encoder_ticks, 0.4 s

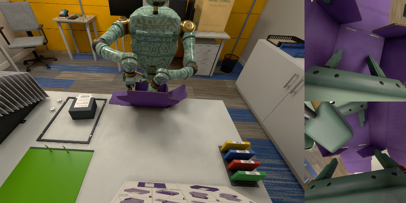R joints 94 22 -82 78 128 -121 6, 558 -112 858, -13 -2 -99, 99 3 -13, 110. L joints 63 11 -54 82 92 -97 -6, 546 -27 778, 2 -47 -88, -100 -4 0, 72. Torso joints 221. Base. Camera 1256 37 1409, -73 -2 -68, -6 100 4
3118,2294,1121,2938,3500,667,2117,110,2765,2178,1430,2977,3093,940,1981,72,221,0,0,2048

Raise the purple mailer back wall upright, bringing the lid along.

3091,2337,1116,3053,3438,711,2160,107,2760,2172,1427,2960,3083,947,1973,72,220,0,0,2048
